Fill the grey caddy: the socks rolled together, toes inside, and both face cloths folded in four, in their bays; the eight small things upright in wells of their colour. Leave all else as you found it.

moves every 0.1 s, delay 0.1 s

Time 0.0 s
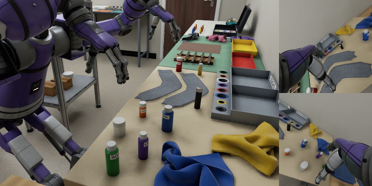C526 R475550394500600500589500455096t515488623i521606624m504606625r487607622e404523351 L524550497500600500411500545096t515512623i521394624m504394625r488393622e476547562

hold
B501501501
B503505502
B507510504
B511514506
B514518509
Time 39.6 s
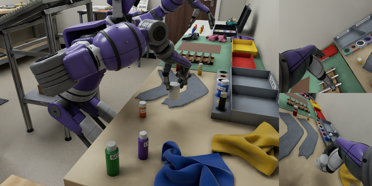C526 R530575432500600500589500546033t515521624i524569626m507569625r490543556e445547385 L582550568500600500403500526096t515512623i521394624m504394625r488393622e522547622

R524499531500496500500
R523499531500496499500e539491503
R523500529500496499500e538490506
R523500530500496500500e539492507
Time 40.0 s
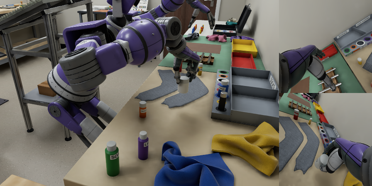C526 R541575445500600500586500551033t515521624i524569626m507569625r490543556e463543385 L582550568500600500403500526096t515512623i521394624m504394625r488393622e521547622

R523500531500496500500e540493510
R524499530500496499500e538493512
R524500530500496499500
R524500530500496499500
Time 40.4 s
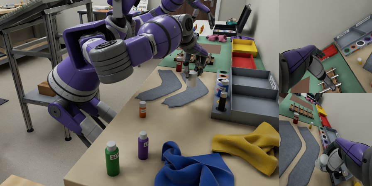C526 R553575460500600500582500557033t515521624i524569626m507569625r490543556e485539391 L582550568500600500403500526096t515512623i521394624m504394625r488393622e522547622

R525500529501496500500
R525501528501496500500
R526502528500496499500
R527502528500495499500e530497522
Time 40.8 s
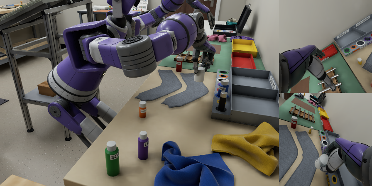C526 R564576473500600500578500562033t515521624i524569626m507569625r490543556e500539399 L582550568500600500403500526096t515512623i521394624m504394625r488393622e522547622

R528502527500495499500e529497524
R529503525500496499500e528499525
R530504524500496500500e526501526
R530504523500495500500
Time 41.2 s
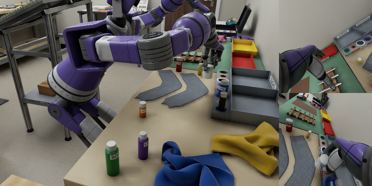C526 R577577484500600500574500568033t515521624i524569626m507569625r490543556e512538410 L582550568500600500403500526096t515512623i521394624m504394625r488393622e522547622

R531505523500495499500
R530506522500496499500
R530505521500496499500
R529505520500495499500
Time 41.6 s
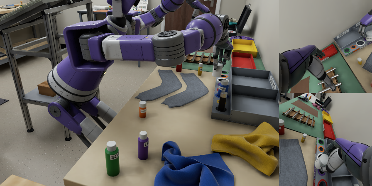C526 R589579493500600500569500572033t515521624i524569626m507569625r490543556e520540420 L582550568500600500403500526096t515512623i521394624m504394625r488393622e521547622

R522508515500496499500
R514512510
R508512505
R503510501
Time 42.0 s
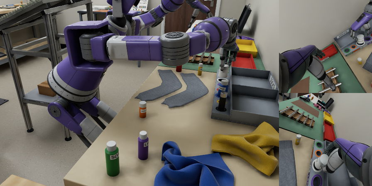C526 R597583499500600500566500575033t515521624i524569626m507569625r490543556e527543432 L582550568500600500403500526096t515512623i521394624m504394625r488393622e521547622

R501507500
R500502500
hold
hold
Rt502514498i499492498m499493498
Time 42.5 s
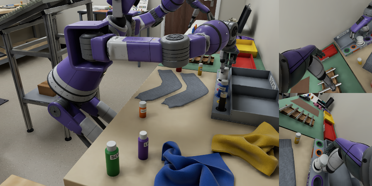C526 R598586499500600500566500575033t515521624i524569626m507569625r490543556e527545432 L582550568500600500403500526096t515512623i521394624m504394625r488393622e521547622

R500500499501499500500
R500501499
R500503498501500501500
R500503498
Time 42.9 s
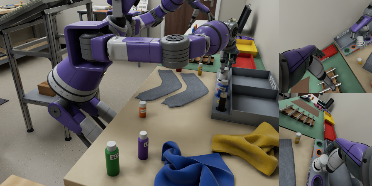C526 R598586499500600501565499576033t515521625i524569626m506569625r490543556e527546432 L582550568500600500403500526096t515512623i521394624m504394625r488393622e521547622

R500503498501500500500
R500504499501500500500
R500504499
R501504500e500498500
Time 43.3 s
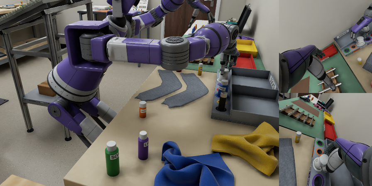C526 R598588498500600502565499576033t515521625i524569626m506569625r490543556e527547431 L582550568500600500403500526096t515512623i521394624m504394625r488393622e521547622

R500504500
R500504500
R500504500
R500504500
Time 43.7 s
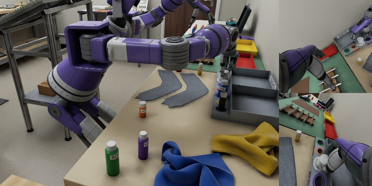C526 R598590498500600502565499576033t515521625i524569626m506569625r490543556e527547431 L582550568500600500403500526096t515512623i521394624m504394625r488393622e522547622

R500504501
R500504500
R500504500
R500503500
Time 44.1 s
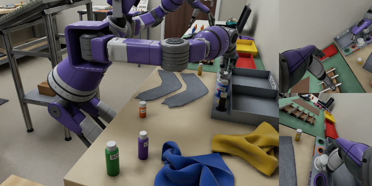C526 R598592498500600502565499576033t515521625i524569626m506569625r490543556e527548431 L582550568500600500403500526096t515512623i521394624m504394625r488393622e522547622

R500503500
R500504500
R500503500t501515497m500495499
R500502500
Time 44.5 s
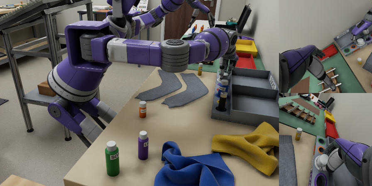C526 R598593499500600502565499576033t515521625i524569626m506569625r490543556e527549431 L582550568500600500403500526096t515512623i521394624m504394625r488393622e522547622

hold
R500500500
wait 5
Rt501514497m500494498
Rt500507499i500496499m500497499
Rt500499500i500501500m500501500
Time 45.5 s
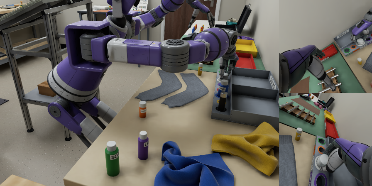C526 R598593499500600502565499576033t515521625i524569626m506569626r490543556e527549431 L582550568500600500403500526096t515512623i521394624m504394625r488393622e522547622

hold
Rt500499500i500502500m500502500
Rt500498500i500502500m500502500
Rt500497500i500503500m500503500
Rt500493500i500507500m500508500r500498504
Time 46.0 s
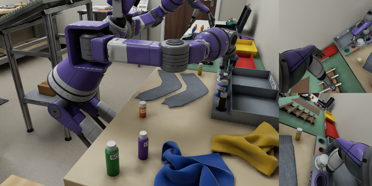C526 R598593499500600502565499576038t515519625i524572626m506572626r490543556e527549431 L582550568500600500403500526096t515512623i521394624m504394625r488393622e522547622

Rt500496500r500497506
Rm500504500r500498507
Rr500499506
Rr500500504
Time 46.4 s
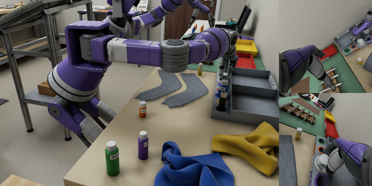C526 R598593499500600502565499576050t515514625i524579626m506579626r490540562e527549431 L582550568500600500403500526096t515512623i521394624m504394625r488393622e522547622

Rt500501500
hold
hold
R500496500t500501500i499499500m500499500
R500490500t501506499i499496499m500497499r500500499
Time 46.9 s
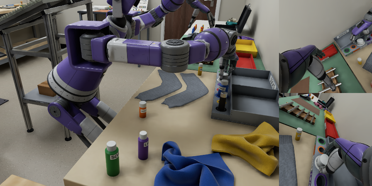C526 R598593499500600502565499576049t515515625i524579626m506579626r490540566e527549431 L582550568500600500403500526096t515512623i521394624m504394625r488393622e522547622

R500484500t500501500i500499500m500499500r500500501
R500479499r500500501
R498472498i500501500
R493469496
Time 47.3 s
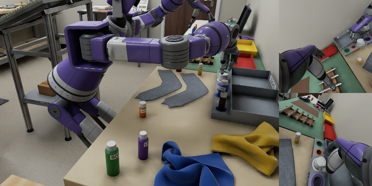C526 R598583498500600502565499576046t515516625i524577626m506578626r490540566e527544431 L582550568500600500403500526096t515512623i521394624m504394625r488393622e522547622

R482474488
R471482481e483487470
R465489477
R463495476499500501500
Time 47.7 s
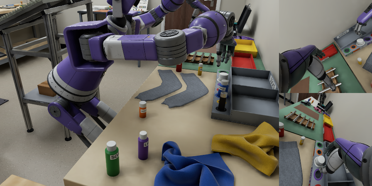C526 R586574491500600502566498576046t515516625i523577625m506578626r490540566e520539419 L582550568500600500403500526096t515512623i521394624m504394625r488393622e521547622

R463498476499500501500
R462497475
R462497475
R463497475e470498472
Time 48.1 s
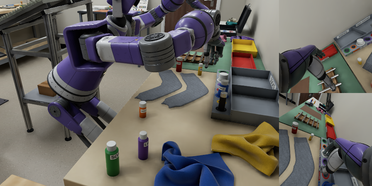C526 R570573480501600501566499575046t515516625i523577625m506578626r490540566e508540405 L582550568500600500403500526096t515512623i521394624m504394625r488393622e521547622

R463498476499500501500
R462497475
R463499475
R463501474
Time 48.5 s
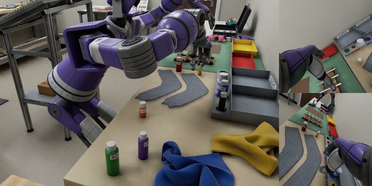C526 R553571469501600500566499575046t515516625i523577625m506578626r490540566e492540394 L582550568500600500403500526096t515512623i521394624m504394625r488393622e522547622

R465502473
R465503473
R465504473e453504486
R465504472
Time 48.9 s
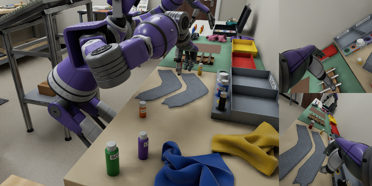C526 R540572459500600500566499575046t515516625i523577625m506578626r490540566e478543388 L582550568500600500403500526096t515512623i521394624m504394625r488393622e522547622

R465504472
R465504473
R465504473
R465504473
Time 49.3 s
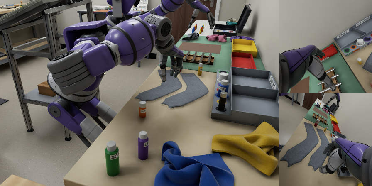C526 R522574445500600500566499575046t515516625i523577625m506578626r490540566e450546384 L582550568500600500403500526096t515512623i521394624m504394625r488393622e521547622

R465504472
R465505472
R468509474e453508514
R471515477e458510516
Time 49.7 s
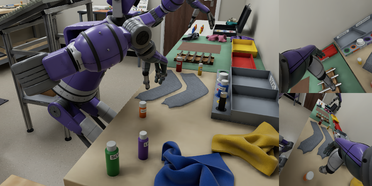C526 R507577434500600500566499575046t515516625i523577625m506578626r490540566e427549390 L582550568500600500403500526096t515512623i521394624m504394625r488393622e522547622

R480523484
R490529492
R497528497
R500522499
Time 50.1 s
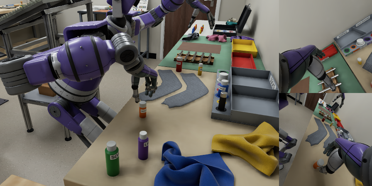C526 R501587429500600501566500576046t515516625i523577625m506578626r490540566e417551394 L582550568500600500403500526096t515512623i521394624m504394625r488393622e522547622

R500515500
R500509500
hold
R500501500
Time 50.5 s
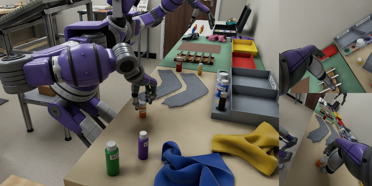C526 R501593429500600501566500575046t515516625i523577625m506578626r490540566e416550395 L582550568500600500403500526096t515512623i521394624m504394625r488393622e522547622

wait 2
Rt500506500i500495500m500494500
hold
Ri500495500m500494500
Rt500505500i500496500m500494500
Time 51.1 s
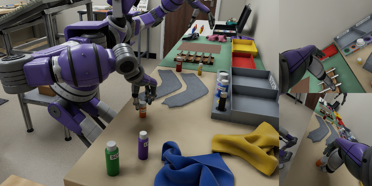C526 R501593429500600500566500575038t515520625i523574625m506573626r490540566e416550395 L582550568500600500403500526096t515512623i521394624m504394625r488393622e522547622

Rt500504500i500496500m500494500
Rt500505500i500496500m500494500
Rt500505499i500496500m500494499
Rt500505499i500496500m500494499
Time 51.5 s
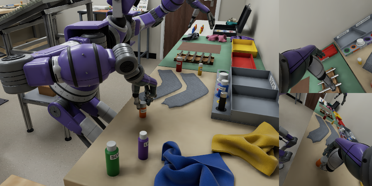C526 R501593429500600500566500575027t515525625i523569625m506566626r490540566e416550395 L582550568500600500403500526096t515512623i521394624m504394625r488393622e522547622

Rt500504500i500496500m500495500
Rt500499500i500496500m501500500
Ri500495500
Rt500504499i500499500m500497499
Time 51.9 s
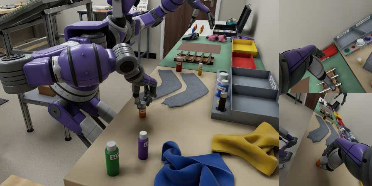C526 R501593429500600500566500575021t515527625i524564625m506562626r490540566e416550395 L582550568500600500403500526096t515512623i521394624m504394625r488393622e522547622

Rt501510498i500499499m499494498r500500498
Rt501511498i499499499r500500497
Rt501511498i499496499m500495498r500500497
Ri499495499m500494498r500500497
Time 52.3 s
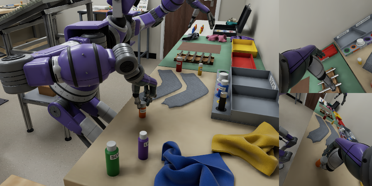C526 R501593429500600500566500575020t515528624i524564625m506562625r490540565e416550395 L582550568500600500403500526096t515512623i521394624m504394625r488393622e522547622

Rr500500497
Rt500511497r500500497
Rr500500497
R500498500
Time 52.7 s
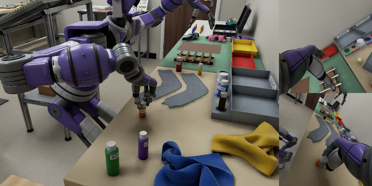C526 R501593429500600500566500575019t516528625i523563625m506561626r490540561e416550395 L582550568500600500403500526096t515512623i521394624m504394625r488393622e522547622

R500494500r500501497
R500487500
R500481501
R502475502r500501499
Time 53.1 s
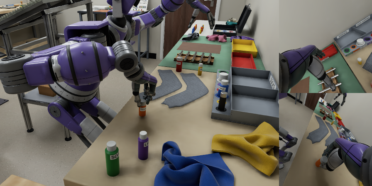C526 R501590429500600500566500575019t516529624i523564625m506562626r490541557e416550394 L582550568500600500403500526096t515512623i521394624m504394625r488393622e522547622

R504471503
R511474509500501500500t499511497r500501499
R521484518t499512497i499494498m500493497r500501499
R527493524500501500500
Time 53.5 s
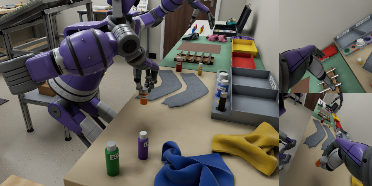C526 R505577432500600500566500575019t515529624i523564625m506562626r490542556e426549390 L582550568500600500403500526096t515512623i521394624m504394625r488393622e522547622

R528499525500502500500
R528500526t501514496m500492497
R529500526500501499500
R530500526500502499500
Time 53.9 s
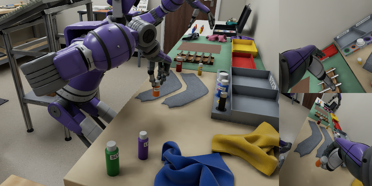C526 R516576442499600500568501574019t515529624i523563625m507561626r490543555e441547386 L582550568500600500403500526096t515512623i521394624m504394625r488393622e522547622

R529500525e545494499 Le501500500
R529500525500502500500e545493501
R528500525e545494504
R528500525500501499500e542495507
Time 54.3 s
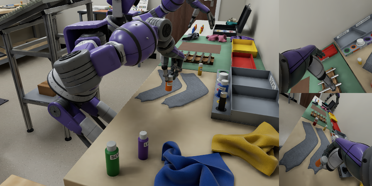C526 R530577455499600500570501572019t515529624i523563625m507562626r490543555e467544385 L582550568500600500403500526096t515512623i521394624m504394625r488393622e522547622

R529499526500502499500e541495509
R528500525e540495512
R529500525500502499500
R529500526
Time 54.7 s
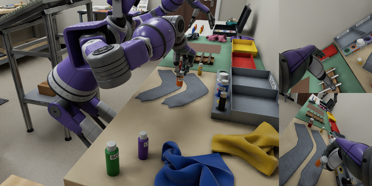C526 R541576464499600499571501570019t515529624i523563625m507562626r490543555e481543389 L582550568500600500403500526096t515512623i521394624m504394625r488393622e522547622

R529500526501501499500
R528500525501502499500
R529500525500502500500
R529500525e530493523
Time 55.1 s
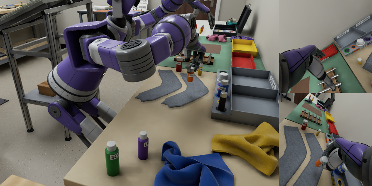C526 R554576476500600500573500569019t515529624i523563625m507562626r490543555e497541397 L582550568500600500403500526096t515512623i521394624m504394625r488393622e522547622

R529501526500501499500
R529500525500502499500
R529501524500502499500
R529501523500502499500
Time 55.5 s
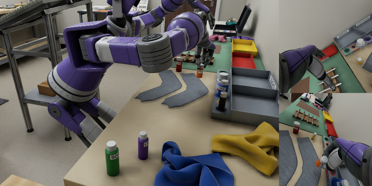C526 R569577489499600499574501567019t515529624i523563625m507562626r490543555e514539411 L582550568500600500403500526096t515512623i521394624m504394625r488393622e522547622

R530501523
R531502523500501499500
R531503522500502499500
R532504521e517499531
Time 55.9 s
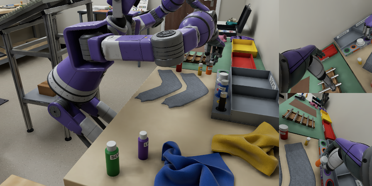C526 R583577499499600499576501565019t515529624i523563625m507562626r490543555e523540425 L582550568500600500403500526096t515512623i521394624m504394625r488393622e522547622

R532504520500501499500
R531503519500501499500
R529504518
R524507515500501499500
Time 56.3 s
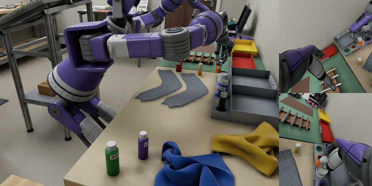C526 R597579508499600499577501564019t515529624i523563625m507562626r490543555e530541440 L582550568500600500403500526096t515512623i521394624m504394625r488393622e522548622

R516511510
R509513504501501499500
R503511501
R500506500
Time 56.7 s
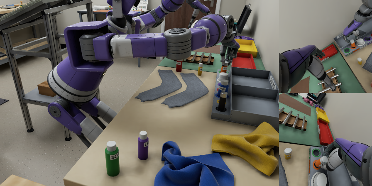C526 R603584512500600500578500563019t515529624i523563625m507562626r490543555e531544445 L582550568500600500403500526096t515512623i521394624m504394625r488393622e522548622

R500502500m499491496
hold
hold
hold
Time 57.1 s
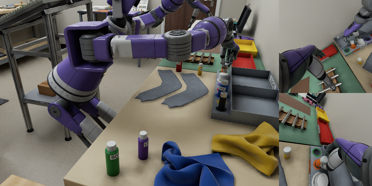C526 R603585512500600500578500563019t515529624i523563625m506561625r490543555e531544445 L582550568500600500403500526096t515512623i521394624m504394625r488393622e522548622

R500501500
R501502499
R501503499
R501504500
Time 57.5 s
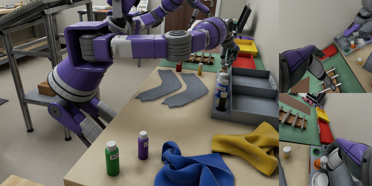C526 R603586511500600500578500563019t515529624i523563625m506561625r490543555e531545444 L582550568500600500403500526096t515512623i521394624m504394625r488393622e522548622

R500504500
R500504500
R500504500
R500504500
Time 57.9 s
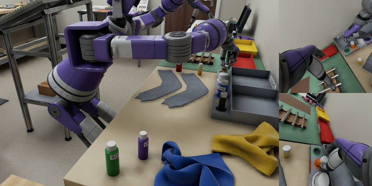C526 R603587511500600500578500563018t515529624i523563625m506561625r490543555e531545444 L582550568500600500403500526096t515512623i521394624m504394625r488393622e522548622

R500504500
R500504500
R500504500
R500504500
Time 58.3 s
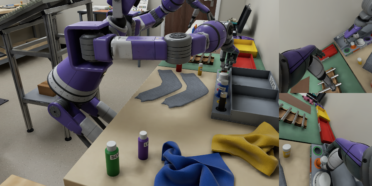C526 R603589512500600500578500563018t515529624i523563625m506561625r490543555e531547444 L582550568500600500403500526096t515512623i521394624m504394625r488393622e522548622

R500505500
R500505500
R500504500
R500503500e500497500
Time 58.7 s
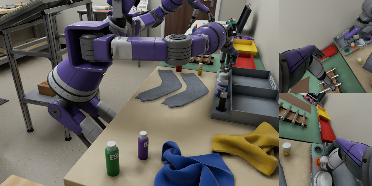C526 R603591511500600500578500563018t515529624i523563625m506561625r490543555e531548444 L582550568500600500403500526096t515512623i521394624m504394625r488393622e522548622

R500503500
hold
R500500500
hold
hold
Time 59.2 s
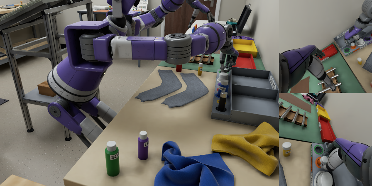C526 R603592511500600500578500563018t515529624i523563625m506561625r490543555e531547444 L582550568500600500403500526096t515512623i521394624m504394625r488393622e522547622

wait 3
Rt500513496
Rt500506498i500497499m500496498
Rt501500500i500501500m500501500
Rt500499500
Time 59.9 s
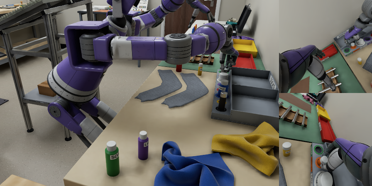C526 R603592512500600500578500563019t515528624i523563625m506561625r490543555e531547444 L582550568500600500403500526096t515512623i521394624m504394625r488393622e522547622

Rt500499500i500502500m500502500
Rt500498500i500502500m500502500
Rt500497500i500503500m500503500
Rt500496500i500505500m500507500r500498504
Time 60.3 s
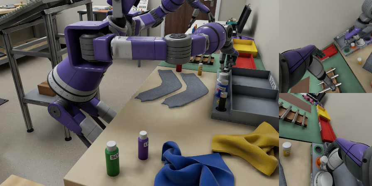C526 R603592512500600500578500563024t515526624i523566625m506564625r490543555e531547444 L582550568500600500403500526096t515512623i521394624m504394625r488393622e522547622

Rr500497506
Rt500499500r500498508
hold
Rr500500504
